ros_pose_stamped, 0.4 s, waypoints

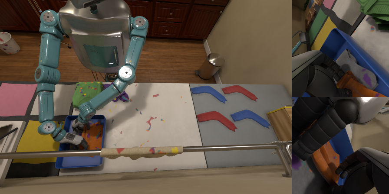R 699 -100 42, 47 10 -88, 5 99 14, 29, tips 15 25 124, 21 69 125, 4 69 125. L 583 -100 38, 27 17 -95, -12 98 14, 29, tips 15 -25 124, 21 -69 125, 4 -69 125. Base. Camera 781 212 905, -45 9 -89, 3 100 9
right_pose: {position: {x: 0.6986, y: -0.1004, z: 0.0423}, orientation: {x: 0.039, y: 0.968, z: 0.061, w: 0.242}}
right_gripper: {position: 0.0291}
right_thumb: {thumb_x: 0.0149, thumb_y: 0.0250, thumb_z: 0.1243}
right_index: {index_x: 0.0209, index_y: 0.0689, index_z: 0.1255}
right_middle: {middle_x: 0.0043, middle_y: 0.0692, middle_z: 0.1252}
left_pose: {position: {x: 0.5828, y: -0.0997, z: 0.0380}, orientation: {x: -0.052, y: 0.985, z: 0.079, w: 0.143}}
left_gripper: {position: 0.0292}
left_thumb: {thumb_x: 0.0149, thumb_y: -0.0248, thumb_z: 0.1244}
left_index: {index_x: 0.0207, index_y: -0.0693, index_z: 0.1252}
left_middle: {middle_x: 0.0043, middle_y: -0.0687, middle_z: 0.1250}
base: {forward: 0.0000, left: 0.0000, turn_left: 0.000}

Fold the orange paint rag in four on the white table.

right_pose: {position: {x: 0.6977, y: -0.1119, z: 0.0428}, orientation: {x: 0.036, y: 0.968, z: 0.051, w: 0.243}}
right_gripper: {position: 0.0284}
right_thumb: {thumb_x: 0.0153, thumb_y: 0.0253, thumb_z: 0.1242}
right_index: {index_x: 0.0209, index_y: 0.0679, index_z: 0.1250}
right_middle: {middle_x: 0.0038, middle_y: 0.0690, middle_z: 0.1249}
left_pose: {position: {x: 0.5828, y: -0.1118, z: 0.0393}, orientation: {x: -0.053, y: 0.986, z: 0.066, w: 0.144}}
left_gripper: {position: 0.0289}
left_thumb: {thumb_x: 0.0148, thumb_y: -0.0250, thumb_z: 0.1241}
left_index: {index_x: 0.0207, index_y: -0.0686, index_z: 0.1252}
left_middle: {middle_x: 0.0041, middle_y: -0.0682, middle_z: 0.1250}
